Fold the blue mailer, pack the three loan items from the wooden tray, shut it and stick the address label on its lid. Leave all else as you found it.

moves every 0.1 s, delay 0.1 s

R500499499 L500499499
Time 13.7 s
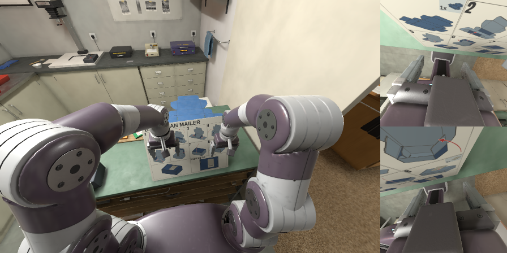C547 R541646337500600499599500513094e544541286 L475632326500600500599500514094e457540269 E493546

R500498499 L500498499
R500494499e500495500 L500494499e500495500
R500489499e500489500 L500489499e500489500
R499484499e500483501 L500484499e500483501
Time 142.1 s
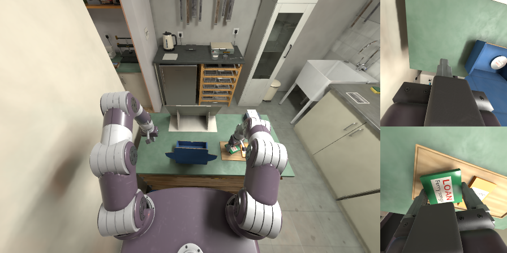C552 R580723369500600501590499544083e569611328 L441691366500600507600500501000e446575324 E500552

R455472495
R453476495
R452479495
R452482494500498501500
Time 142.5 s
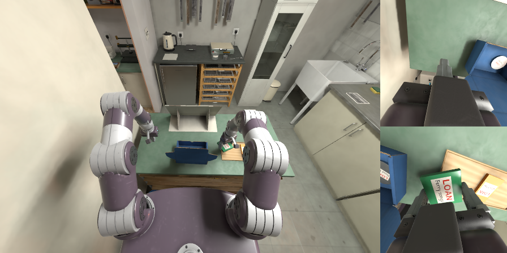C552 R562712367501600500590499544083e559597327 L441691366500600507600500501000e446575324 E500552

R454489493500486501500
R456495492500473501500
R458501491499465500500
R458505490499463500500
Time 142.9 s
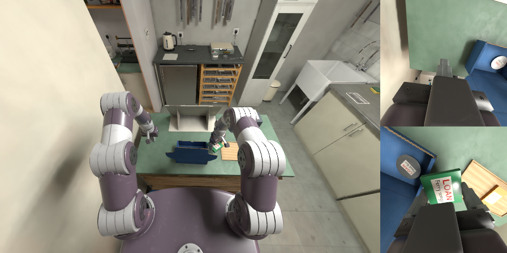C552 R543708364500600500576499566083e547592325 L441691366500600507600500501000e446575324 E500552

R458507490500463500500
R458507490500463501500
R460507490500464501500
R464506491500468501500
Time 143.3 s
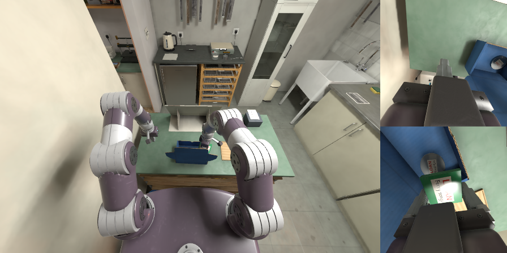C552 R526711360501600500531500595083e536594324 L441691366500600507600500501000e446575324 E500552

R476503494500479501500
R490500497500490501500
R498500499
hold
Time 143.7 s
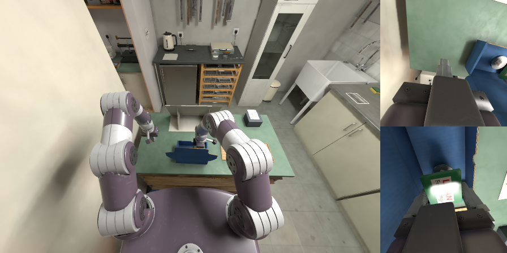C552 R518713358500600500505500600083e530595323 L442691366500600507600500501000e447575324 E500552

hold
hold
R482510500
R463522501
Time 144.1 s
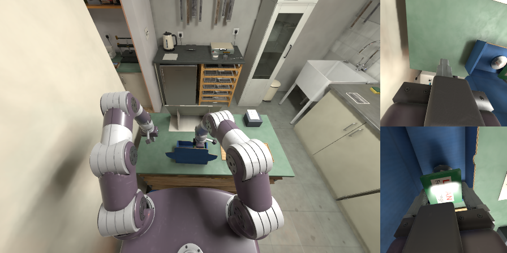C552 R517713358500600500505500600083e529596323 L441691366500600507600500501000e446575324 E500552

R454527501501501500500
R455527502
R464525501
R475523500
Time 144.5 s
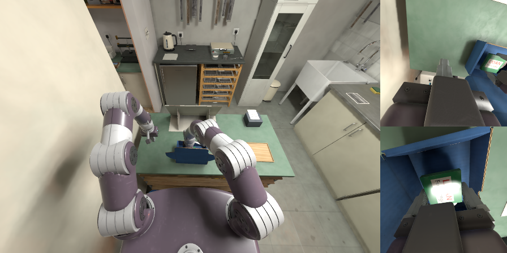C552 R500725359501600500506500600083e519608323 L442691366500600507600500501000e447575324 E500552

R487519500
R497515499500500501511
R501508499
R501502499
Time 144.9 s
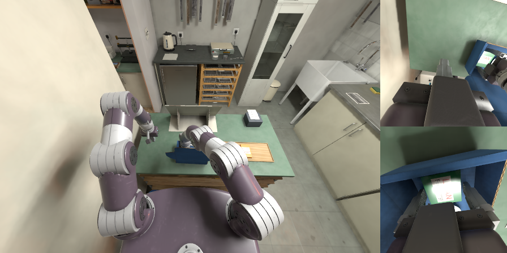C552 R495733359500600499506501600094e515618323 L442691366500600507600500501000e446575324 E500552

R500499499501500500500
hold
hold
hold
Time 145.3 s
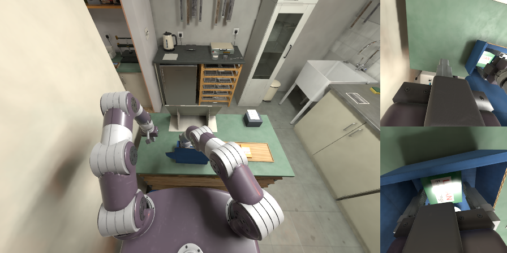C552 R494733359500600500506500600094e515619323 L442691366500600507600500501000e446575324 E500552

R501477499
R502456499500500500490
R508447499500501500500
R517452498500504500500
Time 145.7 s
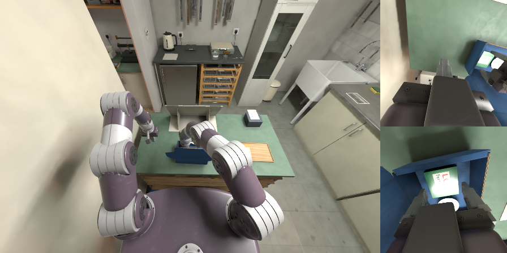C552 R495722359500600501506499600084e515610322 L442692366500600507600500501000e446575324 E500552

R532466499499512500500
R546483500499519500500
R554495501499522500500
R556499501499522499500
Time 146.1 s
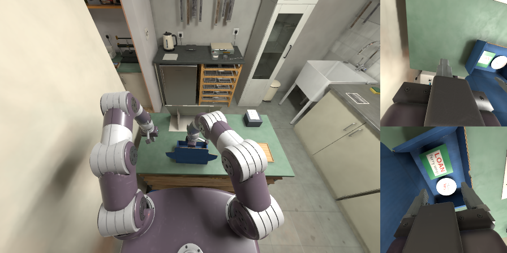C552 R509710360499600501525500597084e523596322 L442691366500600507600500501000e446575325 E500552

R556501500500522499500
R555501500500521499500
R555502499500521500500
R555502500500521500500
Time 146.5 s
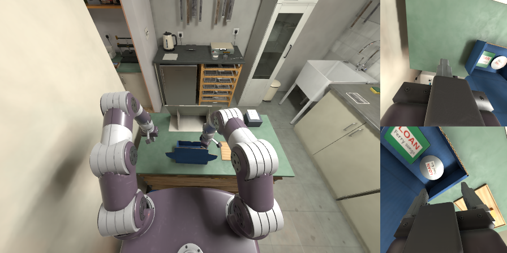C552 R531711361500600500553500585084e536593324 L441691366500600507600500501000e446575324 E500552

R555501500500521499500
R556501500500522499500
R556501500500522499500
R556501500500521499500
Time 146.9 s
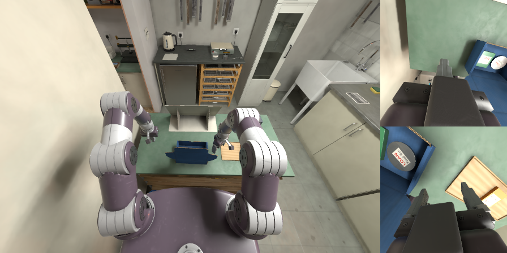C552 R554712361499600500577501564084e551593325 L441691366500600507600500501000e446575324 E500552

R555502500500521499500
R555502500500521499500
R555501499500521499500
R555500500500521499500
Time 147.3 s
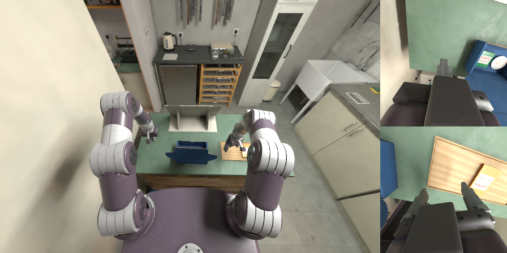C552 R576713362499600500592501538084e565596325 L441691366500600507600500501000e446575324 E500552

R554501499500521499500
R554501500500521499500
R552501500500520499500
R546501500500518499500
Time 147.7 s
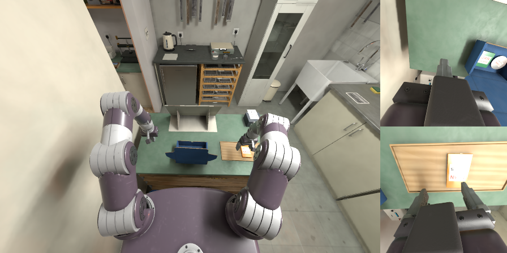C552 R598713363499600500600501509084e579600323 L441691366500600507600500501000e446575324 E500552

R532500499501513499500
R516499499501507499500
hold
hold
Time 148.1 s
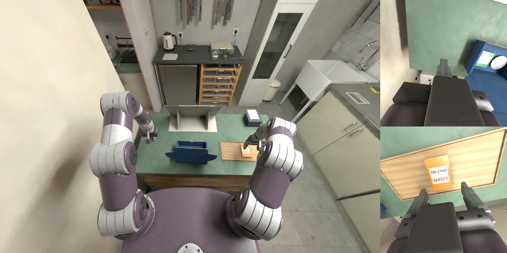C552 R609714363499600500600501493084e586604322 L441691366500600507600500501000e445575324 E500552

R499499499
hold
hold
hold
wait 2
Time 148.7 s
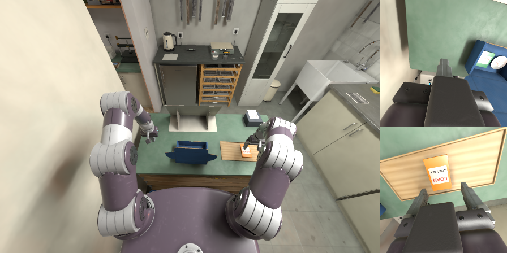C552 R609714363500600500600500493084e586604322 L441691366500600507600500501000e446575324 E500552

hold
R495517506
R493534512
R493537510500501500500
R497528505
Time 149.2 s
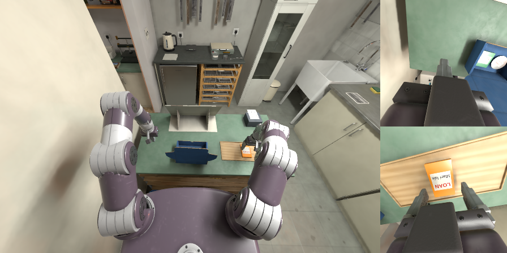C552 R608723366500600500600500493084e586612324 L441691366500600507600500501000e446575325 E500552

R498522501
R499518499
R499511499
hold
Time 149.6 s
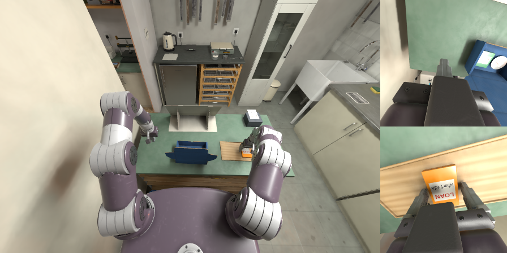C552 R607732367500600500600500492084e585623325 L441691366500600507600500501000e446575324 E500552

hold
R499499499500500500477
hold
hold
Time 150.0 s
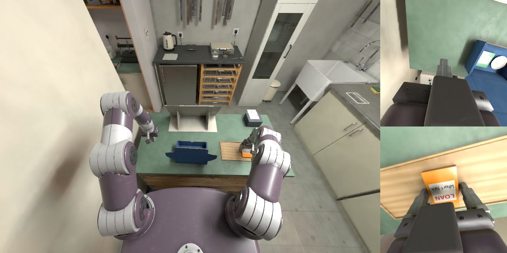C552 R607733367500600500600500492070e585624324 L441691366500600507600500501000e446575324 E500552

hold
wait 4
R496477496
R489457493
R473456495
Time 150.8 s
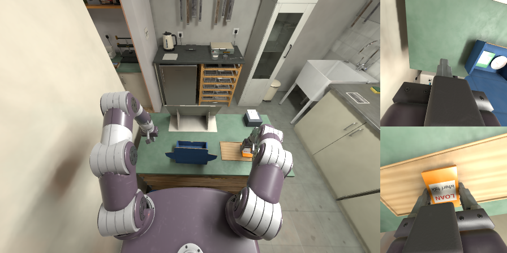C552 R606727366500600501600500492069e584620324 L441691366499600507600500501000e445575324 E500552

R457469495e475465500 Le500501500
R448476497
R446478498
R446480498
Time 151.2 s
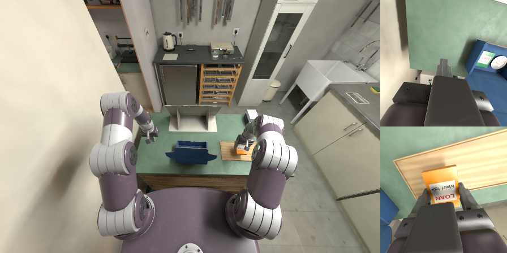C552 R589714365501600500600499492069e576603324 L441691366500600507600500501000e446575324 E500552

R446481498500498501500
R448485497500492501500
R450490496500485501500
R452496495499474501500
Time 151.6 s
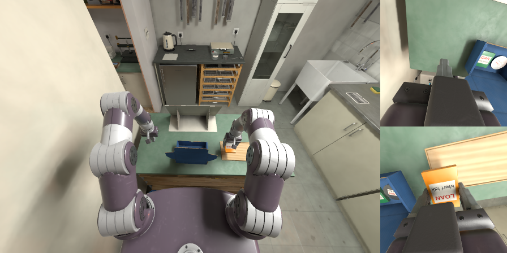C552 R568708364501600500600499500069e562593324 L441691366500600507600500501000e446575324 E500552

R454500495499465500500
R455503495500460500500
R456504494500460501500
R456505494500460501500
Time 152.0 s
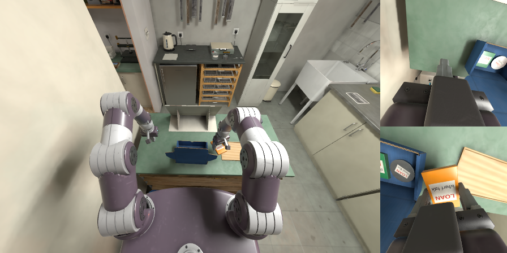C552 R549709362501600500588499548069e550591324 L441691366500600507600500501000e446575324 E500552

R456505494500460500500
R456505494500460500500
R456505495500460501500
R457504495500461501500
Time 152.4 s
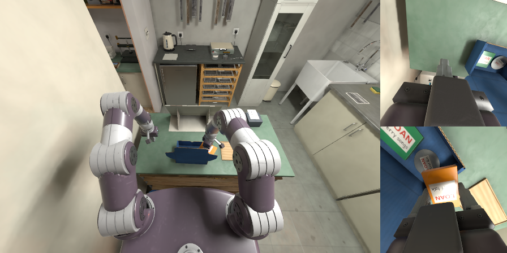C552 R531711360501600500547500588069e539593324 L441691366500600507600500501000e446575324 E500552

R461503495500464501500
R475502495500476500500
R489501497501489501500
R498500499501497501500
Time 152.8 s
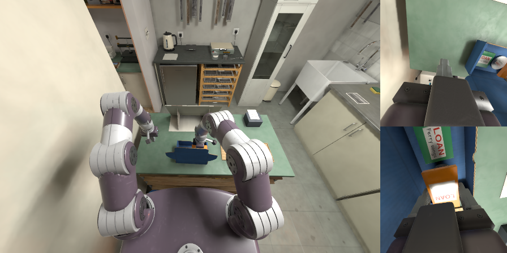C552 R518713358501600500507500600069e529595323 L442691366500600507600500501000e447575324 E500552

hold
hold
hold
hold
R500498499
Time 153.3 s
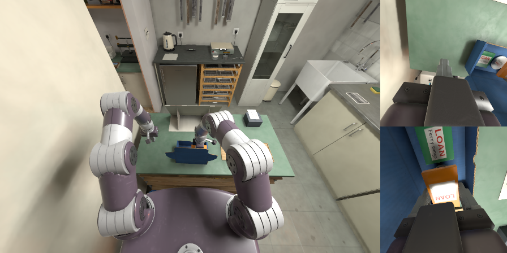C552 R517713358500600500506500600069e529595323 L441691366500600507600500501000e446575324 E500552

hold
R501498499
hold
hold
hold
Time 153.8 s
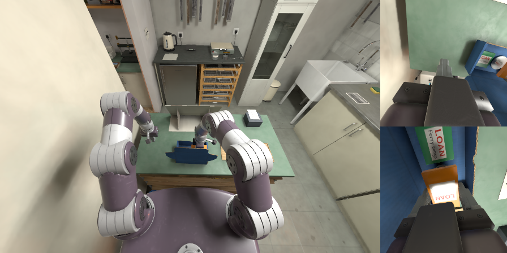C552 R517713358500600500506500600069e529595323 L441691366500600507600500501000e446575324 E500552

R484514500
R470528501
R469532500
R478527501
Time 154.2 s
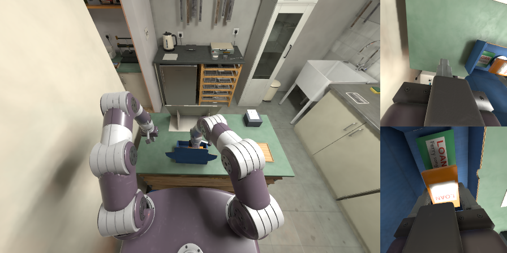C552 R510720358501600500506500600069e524602324 L441691366500600507600500501000e446575324 E500552

R489521500
R497516499500500501510
R501508499
hold
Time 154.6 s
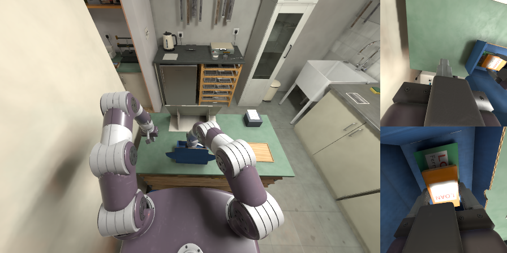C552 R506729358500600499506501600079e521612324 L441691366500600507600500501000e446575324 E500552

hold
hold
hold
hold
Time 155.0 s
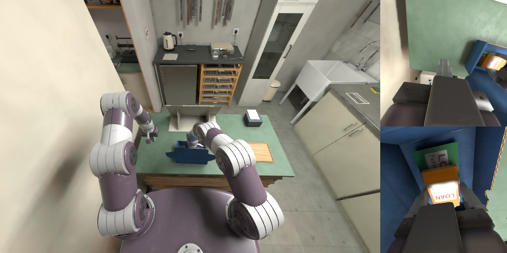C552 R506729359500600500506500600079e521612324 L441691366500600507600500501000e446575324 E500552

hold
R501500498
hold
R501500499
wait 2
R501477501
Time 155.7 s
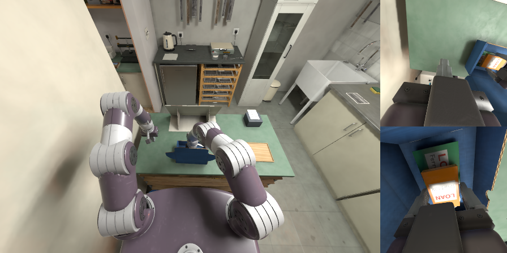C552 R506729359500600500506500600079e521612324 L441691366500600507600500501000e446575324 E500552

R501456503
R501445504
R502446504
R502446505
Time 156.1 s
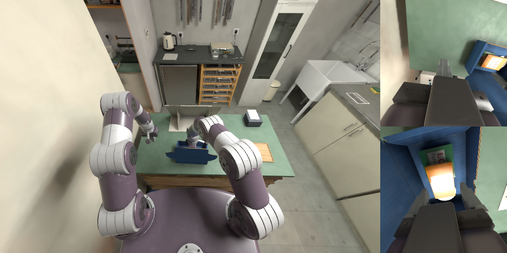C552 R506715360500600500506500600079e522600323 L441691366500600507600500501000e446575324 E500552

R501446505
R501445505
R502445503500500499460
R502447500500502499460
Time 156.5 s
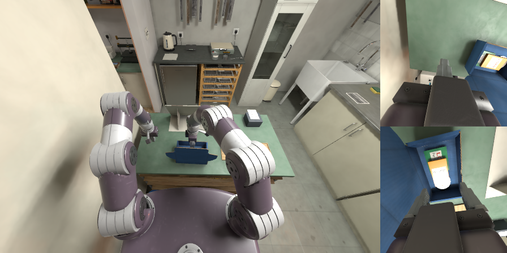C552 R506693363500600500506500600079e525584319 L441691366500600507600500501000e446575324 E500552

R502450495499506500460
R502458486498518500460
R503467478497530499465
R503473473497537499500
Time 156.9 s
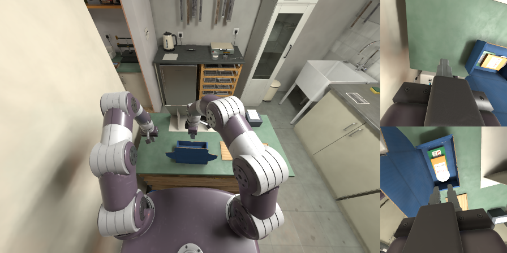C552 R506673361500600500518500598006e527570312 L441691366500600507600500501000e446575324 E500552

R503476470497538499500
R502478468497538499500
R502480466496536500500
R501487461494524500500
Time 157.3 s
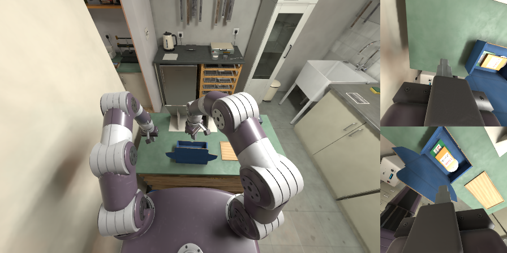C552 R507663350501600497565502576000e530560303 L441691366500600507600500501000e446575324 E500552

R499494459492510500500
R499498469493502500500
R500499483495500500500
R500499492
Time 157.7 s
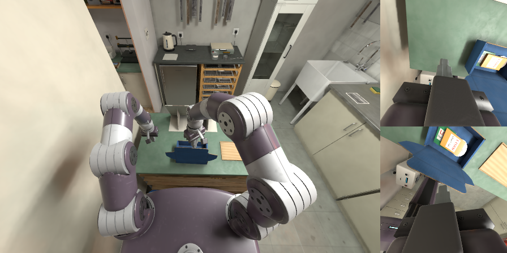C552 R507659336499599489580507559000e531555296 L441691366500600507600500501000e446575325 E500552

hold
hold
hold
R501505498499500500500
